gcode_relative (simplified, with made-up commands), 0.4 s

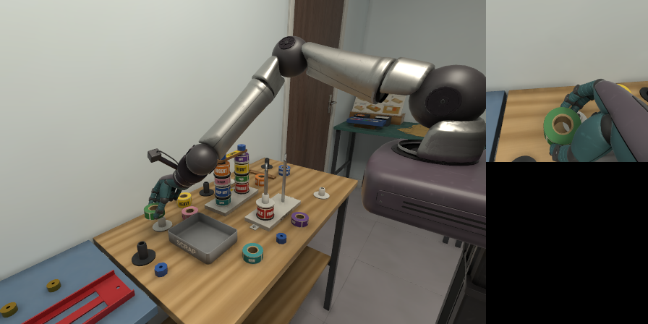R 652 271 905, 23 45 -87, 89 -45 0, 49, tips 15 14 124, 24 78 125, 6 78 125, -9 41 58, -21 41 52. Base. Camera 61 599 1283, 59 -73 -35, -78 -63 0

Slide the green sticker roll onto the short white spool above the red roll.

G91 G1 X-48.0 Y-70.2 Z45.9 A0.0 B-0.3 C-0.5 S34.5
M100 (thumb) 1.0 0.4 -0.1
M100 (ring) -1.0 0.7 -0.4
M100 (little) -0.3 0.8 -1.0
